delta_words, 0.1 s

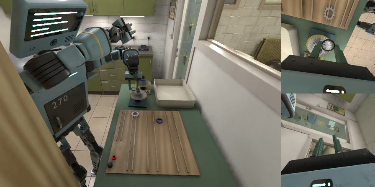R -50 109 843, 44 -2 90, -49 -84 22, 29. L -45 499 826, 0 100 0, -100 0 2, 42. Base. Camera 688, 1 55 83, 100 -1 0

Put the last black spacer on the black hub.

R right 0 L right 24 down 6 away 51 tipaway 0 close 8 B500500500
